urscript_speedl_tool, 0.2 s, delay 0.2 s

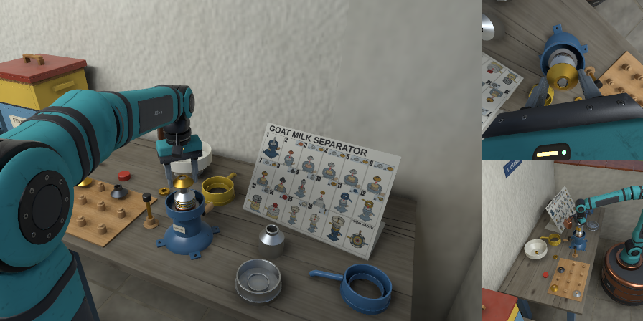R -162 523 799, 0 100 0, -93 0 -36, 57. Camera 724, 0 50 87, 100 0 0

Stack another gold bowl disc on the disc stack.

speedl(in_tool([-0.001, 0.001, 0.073, 0.00, 0.00, 0.00]), a=5)
rq_move(146)
